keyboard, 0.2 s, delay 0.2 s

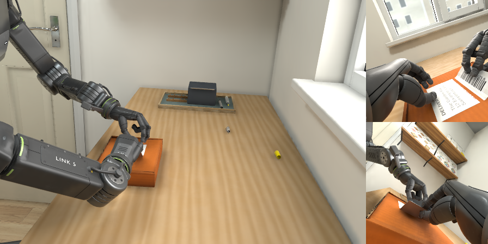R -123 383 786, 5 59 81, 18 -80 57, 0, tips 12 33 105, 20 42 105, 5 45 105, -9 36 47, -18 35 43. L -108 389 878, 37 80 -47, -90 43 2, 15, tips 13 -27 104, 20 -54 105, 5 -54 105, -8 -34 56, -18 -33 50. Base. Camera 443, 2 35 94, 100 -5 0

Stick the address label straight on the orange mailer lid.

R> d1 r2 w1 z8 thumb 0 -5 -1 index 0 7 0 middle 0 5 0 ring 0 0 1 L> z14 thumb -1 1 0
